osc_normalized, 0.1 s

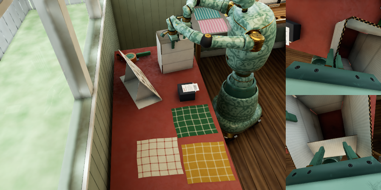R 494 -114 265, 21 6 -98, 17 -98 -2, 60. L 589 13 253, 1 -3 -100, 17 -99 4, 3. Base. Camera 744 1640 1353, 6 -72 -70, -99 3 -11

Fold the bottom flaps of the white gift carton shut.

[0.031, -0.017, 0.075, 0.044, -0.025, 0.001, 0.08, 0.000, 0.000, 0.000, 0.000, 0.000, 0.000, 1.00, 0.000, 0.000, 0.000]
